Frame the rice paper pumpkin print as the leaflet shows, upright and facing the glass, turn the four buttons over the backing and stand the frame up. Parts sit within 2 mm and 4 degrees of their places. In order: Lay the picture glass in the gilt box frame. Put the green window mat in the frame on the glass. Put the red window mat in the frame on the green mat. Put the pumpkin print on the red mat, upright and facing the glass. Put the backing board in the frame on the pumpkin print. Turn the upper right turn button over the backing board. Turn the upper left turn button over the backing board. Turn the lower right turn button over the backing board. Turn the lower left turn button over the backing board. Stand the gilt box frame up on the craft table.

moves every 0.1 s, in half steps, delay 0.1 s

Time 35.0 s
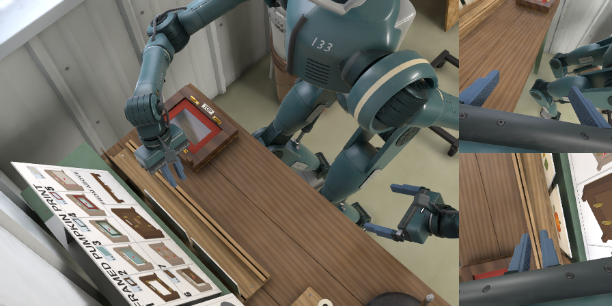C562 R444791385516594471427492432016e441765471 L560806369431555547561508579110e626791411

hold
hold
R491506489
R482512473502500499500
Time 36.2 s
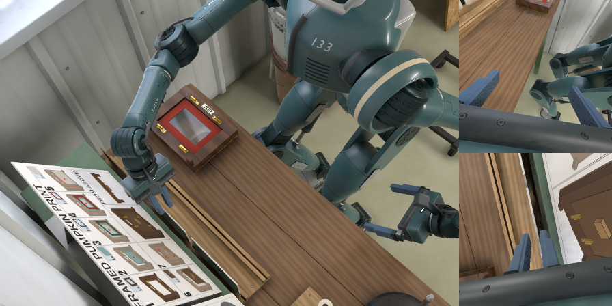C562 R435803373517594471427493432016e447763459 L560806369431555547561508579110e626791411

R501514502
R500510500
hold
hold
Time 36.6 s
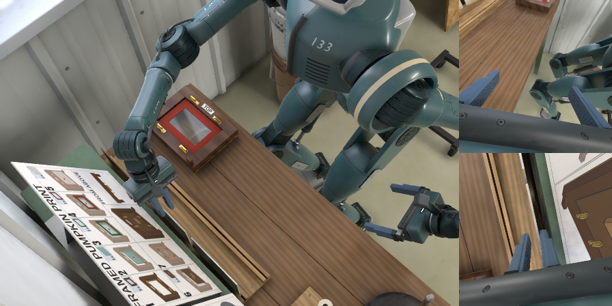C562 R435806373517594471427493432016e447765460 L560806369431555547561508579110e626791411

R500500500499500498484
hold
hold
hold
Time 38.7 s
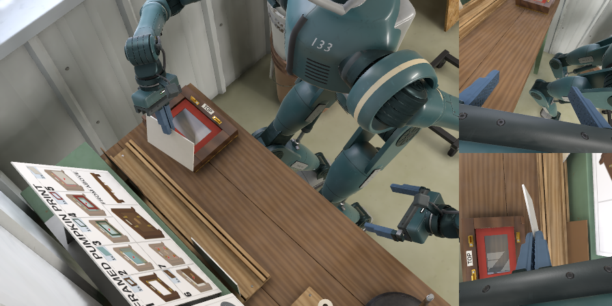C562 R439789423510590457443470424002e439772517 L560806369431555547561508579110e626791411

R511510596487490510500
R518524582489492509500
R525538563488492507500
R526540541490494507500
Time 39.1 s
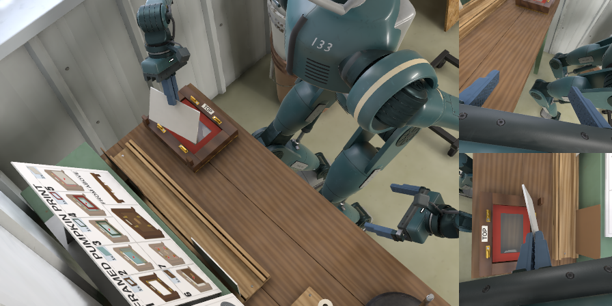C562 R442793442507586450451459423002e449771542 L560806369431555547561508579110e626791411

R522532525493496505500
R512518512
hold
R500500500
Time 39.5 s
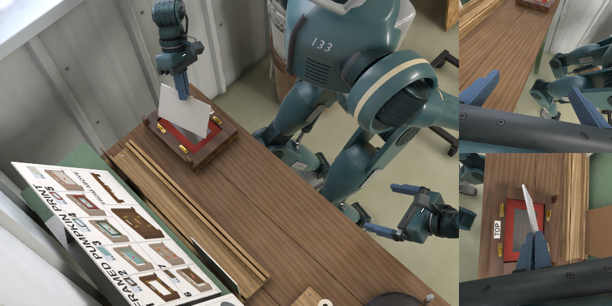C562 R446798447506584446454454424002e453769548 L560806369431555547561508579110e626791411

hold
R500502500
R500512500
R500522500
R500526500
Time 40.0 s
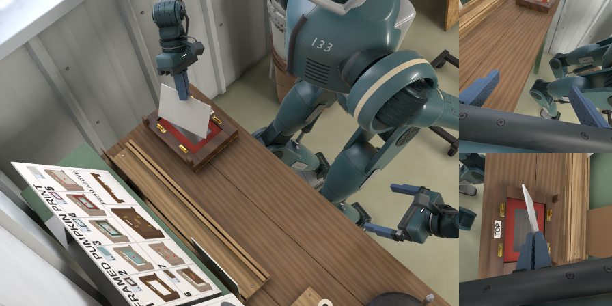C562 R446799447506584446454454424002e453770548 L560806369431555547561508579110e626791411

R498524501
R499516498499502498500
R498508494500508500500
R496502486500518500500
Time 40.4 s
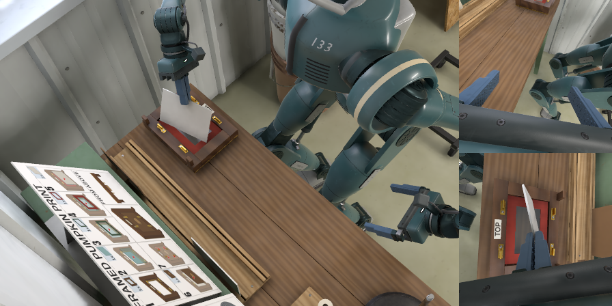C562 R446804447507584446454455424002e454771549 L560806369431555547561508579110e626791411

R494500481500528500500
R490500478500530500500
R491500480500528500500
R493500483500520500500
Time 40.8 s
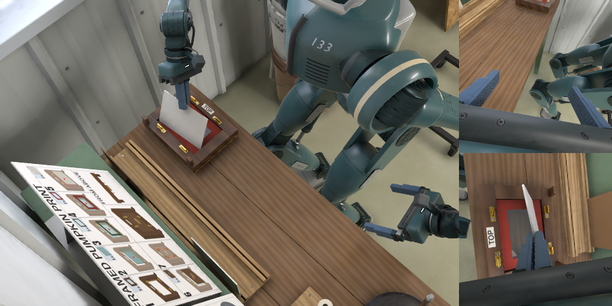C562 R444805442495584446439455435002e453775544 L560806369431555547561508579110e626791411

R493502490
R495502493500502500500
R496500495500500500524
hold
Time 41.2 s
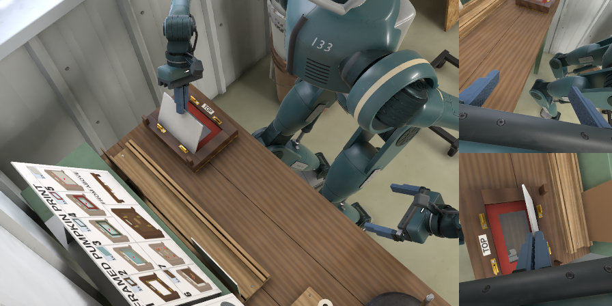C562 R443805440491584447435455439002e452776542 L560806369431555547561508579110e626791411

hold
hold
hold
hold
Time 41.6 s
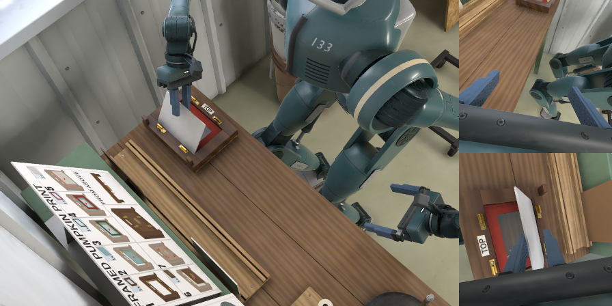C562 R443805440491584447435454439026e452777542 L560806369431555547561508579110e626791411

R501502502497500499500
R509514511492498497500
R519526518488494497500
R523534523484492498500
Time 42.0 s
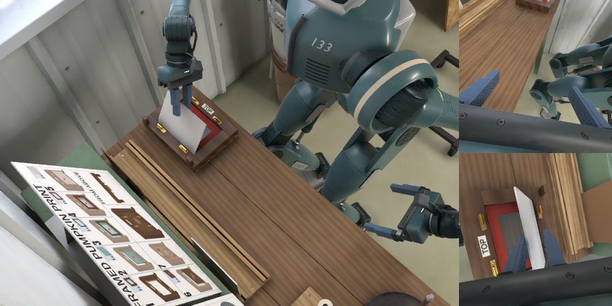C562 R444806441493583444435454440026e453776545 L560806369431555547561508579110e626791411

R522538521483492496500
R519542518483490496500
R516542517485490496500
R516528517490492491500
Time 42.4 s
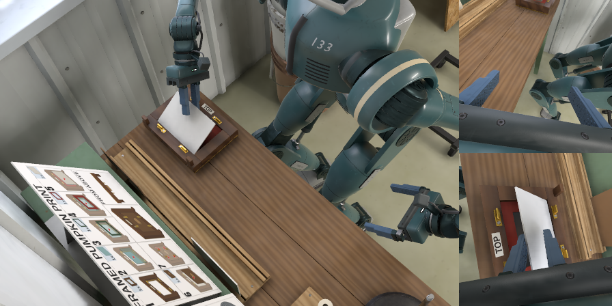C562 R448814445499575434438448441026e461772555 L560806369431555547561508579110e626791411

R515510515493492488500
R514500513494490487500
R512500512494490487500
R509498511492492486500
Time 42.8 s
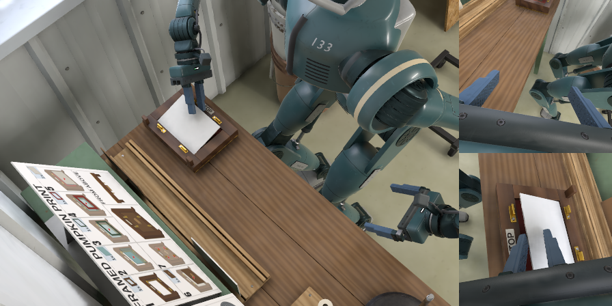C562 R452818449511570429438449440026e464767560 L560806369431555547561508579110e626791411

R508496509491492489500
R504496505
hold
R500500500499500498500
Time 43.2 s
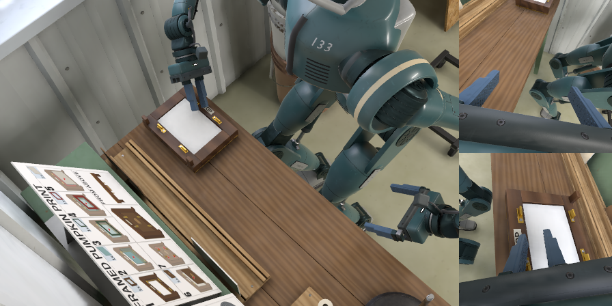C562 R453817450518566427437450440026e464766561 L560806369431555547561508579110e626791411

hold
R500500500500500500500
hold
R500496500500500500490
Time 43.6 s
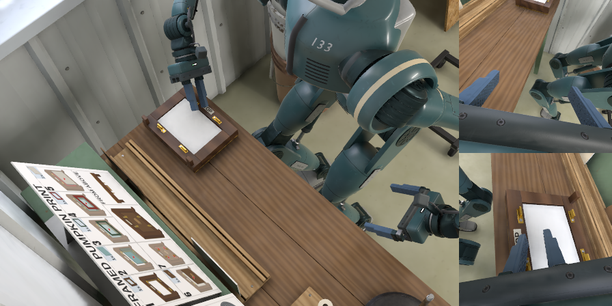C562 R453817450518565426437450440026e464766561 L560806369431555547561508579110e626791411

R497480497
R491458493
R481440486502500499500
R469432479505500496500
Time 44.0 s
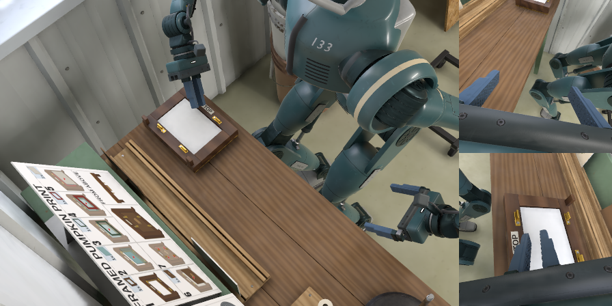C562 R452811449518565427437451440016e463765560 L560806369431555547561508579110e626791411

R450444465509500490500
R434462452513500484500
R423474448514500483500
R422478446516500482500
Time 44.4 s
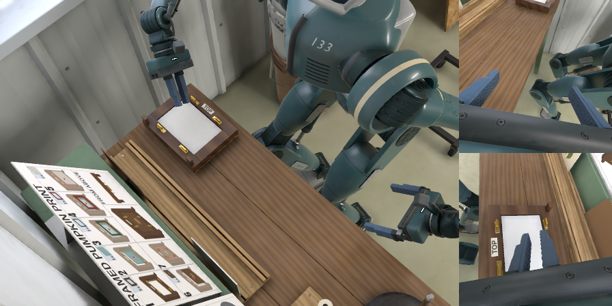C562 R442801443523568431434459438016e456771550 L560806369431555547561508579110e626791411

R424478446516500482500
R422478446516500482500
R423480448516500482500
R426480449516500482500
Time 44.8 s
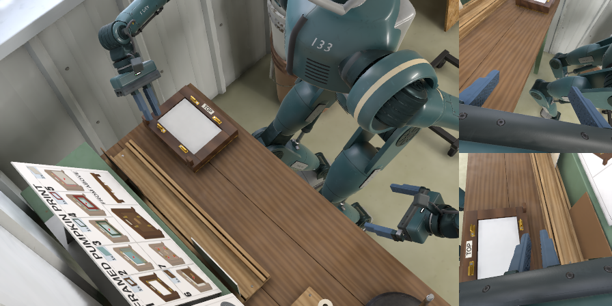C562 R423795430534572440429478433016e441774521 L560806369431555547561508579110e626791411

R438482457513502486500
R456488469509502492500
R477496486
hold
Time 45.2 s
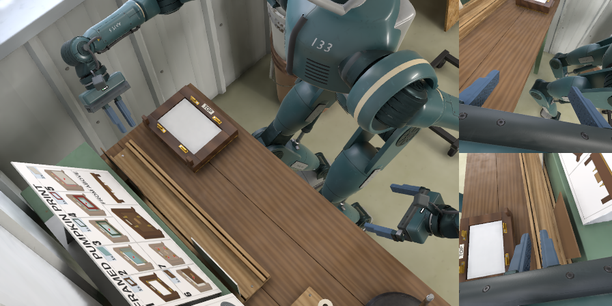C562 R412791422541573446427491432016e436769507 L560806369431555547561508579110e626791411

hold
R498500501500500500500
hold
R500500500
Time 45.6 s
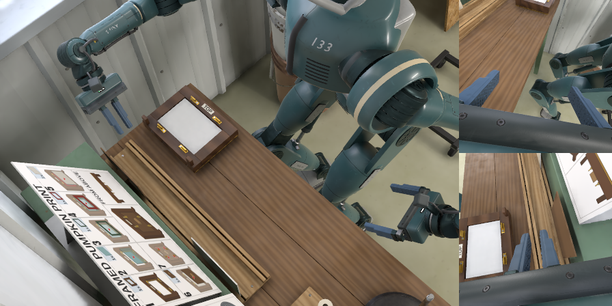C562 R411791421541574446427491432016e436769506 L560806369431555547561508579110e626791411

hold
hold
R498502486
R498506470501500497500
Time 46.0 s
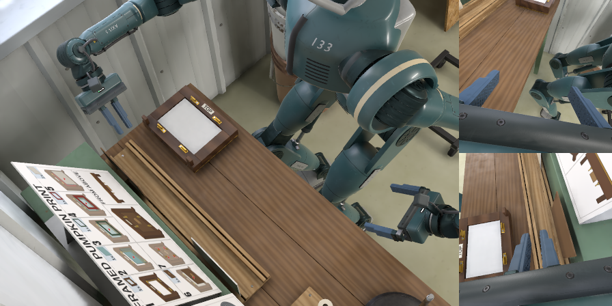C562 R411791420541573446427491432016e436769505 L560806369431555547561508579110e626791411

R496508451505500496500
R496510441507500495500
R495512439505500496500
R494516446504500494500
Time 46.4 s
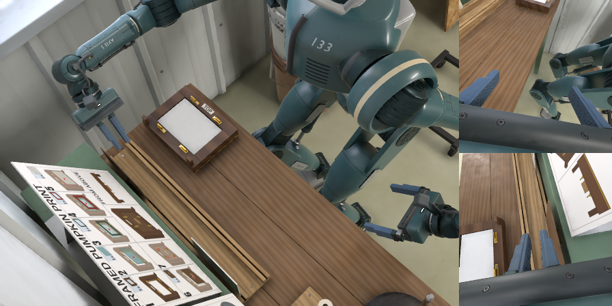C562 R410793409544574449427496432016e436766491 L560806369431555547561508579110e626791411

R487522460505502496500
R484530472504502498500
R487536486502500499500
R496534495
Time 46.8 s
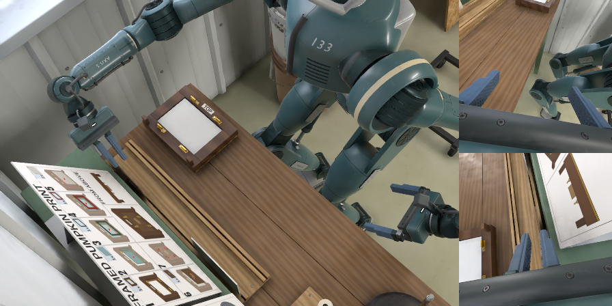C562 R407798402546574450427500432016e437763481 L560806369431555547561508579110e626791411

R501526502
R503518503
R501518502
R500520500
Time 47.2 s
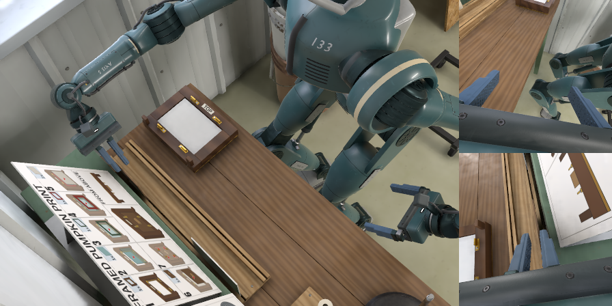C562 R407803403546574450427500432016e438765480 L560806369431555547561508579110e626791411

R502512499
R500504500
hold
R500500500500500500484
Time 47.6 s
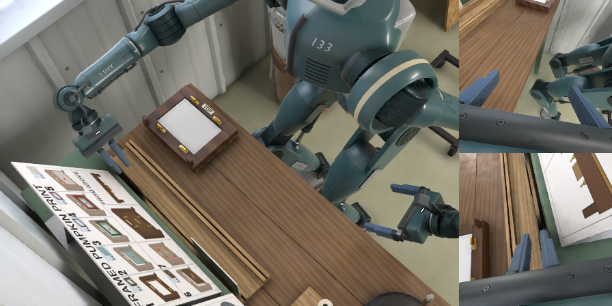C562 R407806403546574450427500432016e438766479 L560806369431555547561508579110e626791411

hold
hold
hold
hold
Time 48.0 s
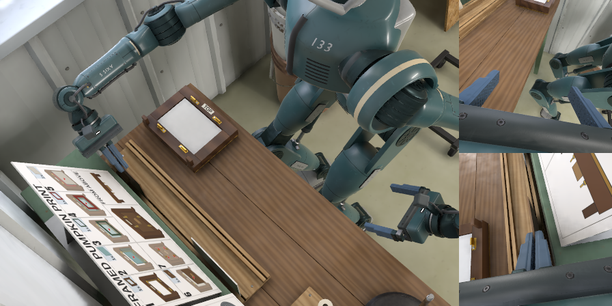C562 R407806402546574450427500432002e438766479 L560806369431555547561508579110e626791411

hold
R501478502
R502454504
R507430506498500501500
R512422512496498502500
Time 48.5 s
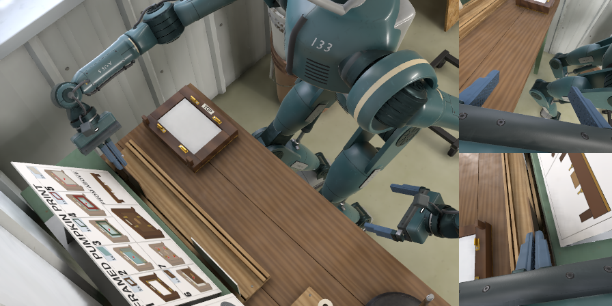C562 R408799403546574450427499432002e437764482 L560806369431555547561508579110e626791411

R525436528492494506500
R540462546485492511500
R554488559480490515500
R562502569477488518500
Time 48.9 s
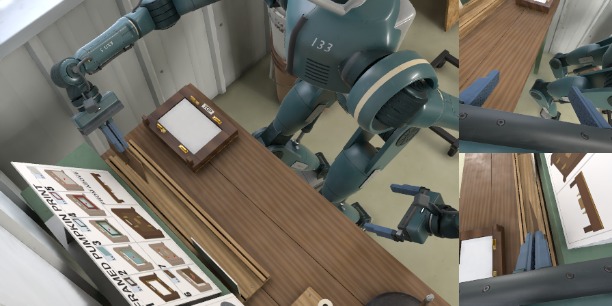C562 R413788409543573447429492430002e435766494 L560806369431555547561507579110e626791411

R566508572476486519500
R568508573476486519500
R568508573476486519500
R567508574476484519500
